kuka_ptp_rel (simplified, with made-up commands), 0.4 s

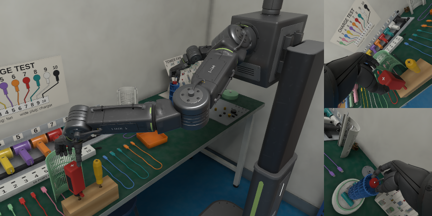R joints 54 30 -75 97 28 -66 58, 548 -53 1023, 1 1 -100, 98 22 1, 3, tips 0 29 105, 26 50 105, 5 38 58, -9 34 52, -18 33 47. L joints 134 119 -130 68 98 -56 -57, 281 707 1053, -1 9 -100, -100 4 1, 61, tips 13 -3 104, 18 -76 105, 4 -76 106, -10 -76 102, -23 -75 92. Torso joints 918. Base. Camera -360 953 1582, 62 -62 -48, -70 -72 2

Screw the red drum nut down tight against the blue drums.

R: GRIP(0.0)
R: SET_thumb({thumb_x 5.5, thumb_y 1.2, thumb_z -0.2})
R: SET_index({index_x -1.6, index_y -1.0, index_z -0.7})
